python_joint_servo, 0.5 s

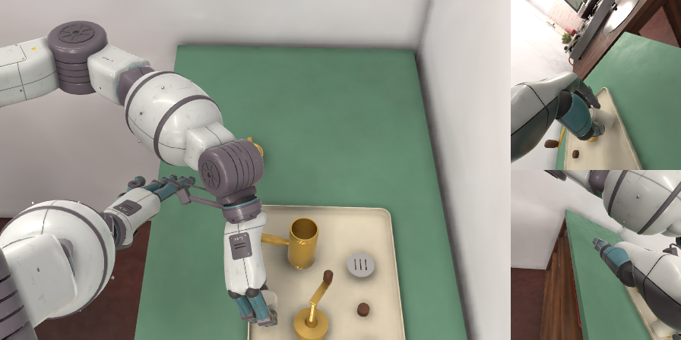R joints 3 147 24 142 20 -28 115, 584 -78 871, 13 10 -99, 82 55 17, 33, tips 73 128 92, 37 174 124, 6 189 126. L joints 121 11 -82 85 100 -53 -49, 730 -292 874, 27 -21 -94, 38 92 -9, 33, tips 22 -29 153, 30 -81 155, 6 -83 155. Torso joints 267. Base. Camera 488 -814 1937, 25 58 -77, 92 -39 1
right.servo_j([0.045, 2.559, 0.421, 2.473, 0.354, -0.491, 2.001])
right.gripper.move(0.033)
right.move_thumb(0.073, 0.128, 0.092)
right.move_index(0.037, 0.174, 0.124)
right.move_middle(0.006, 0.189, 0.126)
left.servo_j([2.119, 0.185, -1.436, 1.484, 1.746, -0.920, -0.858])
left.gripper.move(0.033)
left.move_thumb(0.022, -0.029, 0.153)
left.move_index(0.030, -0.081, 0.155)
left.move_middle(0.006, -0.083, 0.155)
torso.move(0.267)
base.move(0.000, 0.000, 0.000)

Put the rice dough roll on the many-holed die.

right.servo_j([0.046, 2.560, 0.421, 2.473, 0.356, -0.490, 2.001])
right.move_index(0.038, 0.177, 0.119)
left.servo_j([2.156, 0.182, -1.420, 1.481, 1.773, -0.945, -0.846])
left.gripper.move(0.016)
left.move_thumb(0.022, -0.037, 0.152)
left.move_index(0.030, -0.076, 0.154)
left.move_middle(0.006, -0.079, 0.154)
